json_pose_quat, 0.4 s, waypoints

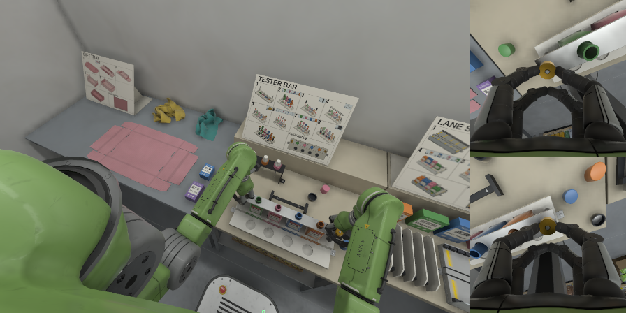R 424 -219 138, 0 0 -100, -35 -94 0, 20, tips 18 -18 146, 18 18 145, -18 6 141, -18 -5 141. L 429 152 139, 0 -1 -100, -46 -89 1, 20, tips 18 17 146, 18 -19 145, -18 -5 141, -18 6 141. Base. Camera 100 30 855, 55 24 -80, 40 -92 0
{"right": {"position": [0.424, -0.219, 0.138], "rotation": [0.001, 0.984, -0.176, -0.001], "gripper": 0.020, "thumb": [0.018, -0.018, 0.146], "index": [0.018, 0.018, 0.145], "middle": [-0.018, 0.006, 0.141], "ring": [-0.018, -0.005, 0.141]}, "left": {"position": [0.429, 0.152, 0.139], "rotation": [0.004, 0.971, -0.237, 0.001], "gripper": 0.020, "thumb": [0.018, 0.017, 0.146], "index": [0.018, -0.019, 0.145], "middle": [-0.018, -0.005, 0.141], "ring": [-0.018, 0.006, 0.141]}, "base": [0.000, 0.000, 0.000]}

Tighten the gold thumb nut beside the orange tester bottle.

{"right": {"position": [0.436, -0.207, 0.139], "rotation": [-0.002, 0.804, -0.595, 0.001], "gripper": 0.005, "thumb": [0.018, 0.000, 0.138], "index": [0.018, -0.005, 0.135], "middle": [-0.018, -0.005, 0.136], "ring": [-0.018, 0.006, 0.136]}, "left": {"position": [0.442, 0.162, 0.139], "rotation": [0.002, 0.767, -0.641, 0.002], "gripper": 0.006, "thumb": [0.018, 0.000, 0.138], "index": [0.018, 0.005, 0.136], "middle": [-0.018, 0.006, 0.137], "ring": [-0.018, -0.006, 0.137]}}
